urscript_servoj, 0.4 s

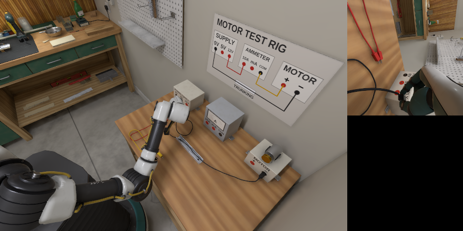R joints 34 19 98 41 -77 -76, 635 -292 107, 62 -24 -74, 36 93 0, 2, tips 9 33 124, 17 55 126, 7 45 62, -10 43 56, -22 41 51. Torso joints 305. Base. Camera 88 -530 767, 57 30 -76, 43 -90 -3
servoj([0.5954, 0.3354, 1.7040, 0.7121, -1.3484, -1.3246])
rq_move(251)
set_thumb([0.009, 0.033, 0.124])
set_index([0.017, 0.055, 0.126])
set_middle([0.007, 0.045, 0.062])
set_ring([-0.010, 0.043, 0.056])
set_little([-0.022, 0.041, 0.051])
set_torso([0.305])
set_base([0.000, 0.000, 0.0000])

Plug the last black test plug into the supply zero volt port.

servoj([0.7293, 0.0655, 1.4590, 0.4130, -1.2531, -1.3603])
rq_move(254)
set_thumb([0.011, 0.054, 0.117])
set_index([0.020, 0.035, 0.117])
set_little([-0.021, 0.041, 0.051])
set_base([0.000, 0.000, 0.0002])
